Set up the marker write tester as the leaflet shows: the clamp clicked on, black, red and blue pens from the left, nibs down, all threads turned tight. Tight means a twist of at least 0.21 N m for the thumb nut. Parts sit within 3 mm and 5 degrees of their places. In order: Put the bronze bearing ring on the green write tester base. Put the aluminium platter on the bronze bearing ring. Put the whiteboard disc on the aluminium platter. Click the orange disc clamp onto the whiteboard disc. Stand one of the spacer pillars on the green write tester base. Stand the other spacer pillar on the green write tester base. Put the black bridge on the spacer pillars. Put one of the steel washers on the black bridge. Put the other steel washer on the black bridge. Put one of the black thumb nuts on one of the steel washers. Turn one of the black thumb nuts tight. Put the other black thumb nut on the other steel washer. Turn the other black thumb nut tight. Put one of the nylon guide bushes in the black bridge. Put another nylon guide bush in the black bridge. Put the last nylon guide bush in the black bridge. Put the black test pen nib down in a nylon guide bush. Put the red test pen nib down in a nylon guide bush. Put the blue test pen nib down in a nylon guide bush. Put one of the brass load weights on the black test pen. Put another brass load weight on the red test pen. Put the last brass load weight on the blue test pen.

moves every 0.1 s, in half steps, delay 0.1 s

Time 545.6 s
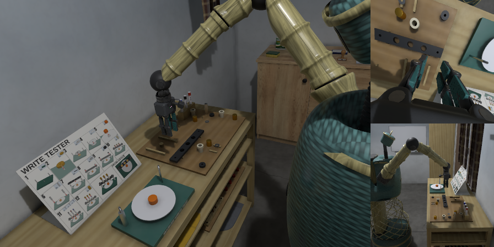C532 R465657493500600500448500414034e564532495

R545508597e547516543
R545510597e547518541
R546510599e547520541
R547510597e545520541
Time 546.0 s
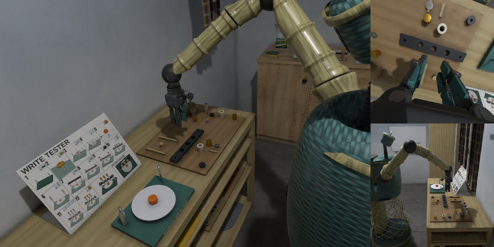C532 R474659514500600500448500414034e574536505

R545510595e544522538
R545510597e542524536
R545510597e540526535
R547512597e538528535
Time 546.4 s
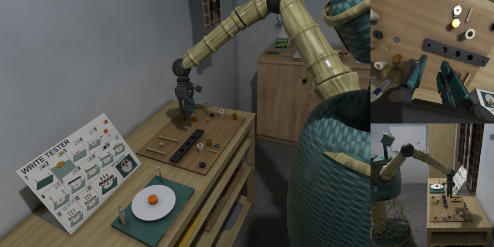C532 R484662535500600500449500414034e584541514

R547512595e537530532
R547512595e536530530
R545512595e532532529
R542512592e528532528
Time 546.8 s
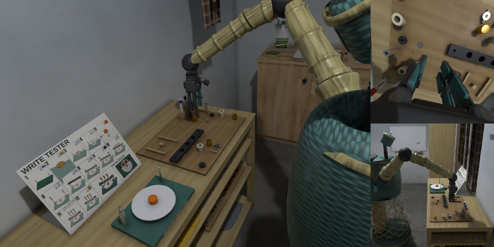C532 R494664557500600499449500414034e593548522

R540512585e524530525
R536510574e519526522
R530508560e514522516
R524508550e509520513
